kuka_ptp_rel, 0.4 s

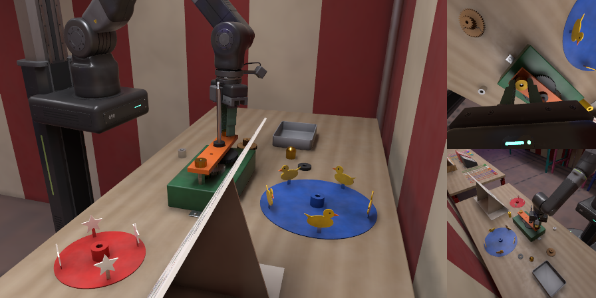R joints 2 51 85 -5 44 128, 577 -96 115, -1 -6 -100, 81 -59 3, 24. Torso joints 497. Base. Camera 959 -911 426, -40 83 -38, 90 43 -1

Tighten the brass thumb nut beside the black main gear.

PTP_REL {A1 -0.01, A2 -0.01, A3 0.08, A4 -0.01, A5 -0.17, A6 30.34}
GRIP(0.1)
